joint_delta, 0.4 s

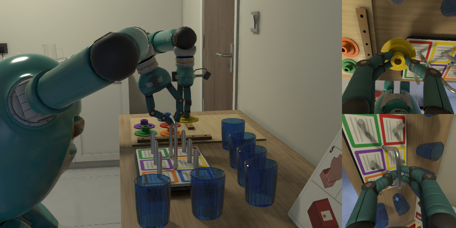R joints 138 84 -75 138 95 -88 86, 435 -176 165, 41 0 -91, 91 -1 41, 4, tips 0 -11 145, 12 10 146, -12 10 146. L joints 134 44 -76 90 -74 95 -14, 503 2 138, 1 0 -100, 0 -100 0, 21, tips 0 19 145, 12 -19 146, -12 -19 146. Torso joints 317. Base. Camera 287 -1294 436, 13 97 -22, 99 -13 -1

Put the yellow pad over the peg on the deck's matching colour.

R494500498504492504504496t500524486i500480490m500480491 L500500500500500500500485t500489496i500509497m500509497 B500500500
